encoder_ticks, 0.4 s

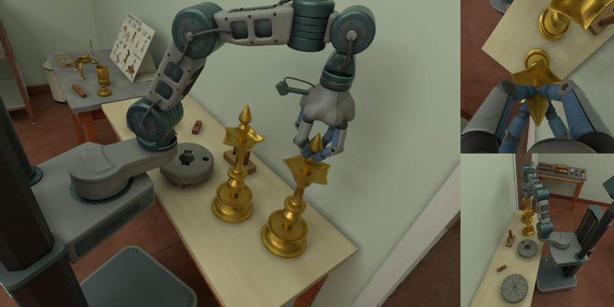R joints 18 57 20 67 2 93 -54, 321 -444 328, 0 0 -100, 92 -38 0, 13, tips 0 -13 156, 14 0 156, 0 18 156, -17 0 156. Torso joints 571. Base. Camera -230 -562 698, 68 41 -61, 58 -81 10
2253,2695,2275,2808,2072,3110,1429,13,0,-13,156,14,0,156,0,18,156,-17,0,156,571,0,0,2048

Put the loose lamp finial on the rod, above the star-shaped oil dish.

2241,2710,2290,2791,2033,3114,2057,0,-1,6,144,-17,1,136,-3,-11,136,9,1,141,571,0,0,2048
